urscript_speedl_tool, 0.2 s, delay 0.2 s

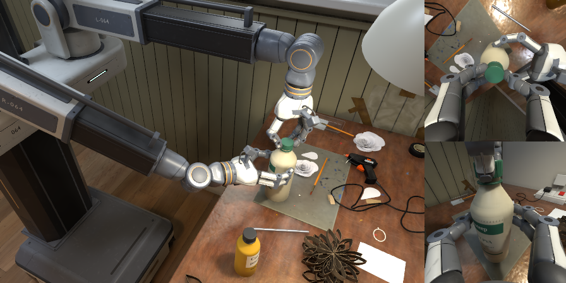R 185 614 603, 92 17 35, 36 0 -93, 61, tips 0 -44 145, 12 35 147, -12 35 147. L 191 538 612, 0 100 1, -93 0 -36, 23, tips 0 20 145, 12 -20 146, -12 -19 145. Camera 750, 0 66 75, 100 0 0

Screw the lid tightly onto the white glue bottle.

speedl(in_tool([-0.002, 0.000, 0.004, 0.00, 0.00, 0.00]), a=5) # right
rq_move(161) # right
set_thumb([0.000, 0.000, 0.000]) # right
set_index([0.000, 0.000, 0.000]) # right
set_middle([0.000, 0.000, 0.000]) # right
speedl(in_tool([-0.003, -0.002, 0.000, 0.00, -0.02, 1.94]), a=5) # left
rq_move(238) # left
set_thumb([0.000, 0.000, 0.000]) # left
set_index([0.000, 0.000, 0.000]) # left
set_middle([0.000, 0.000, 0.000]) # left
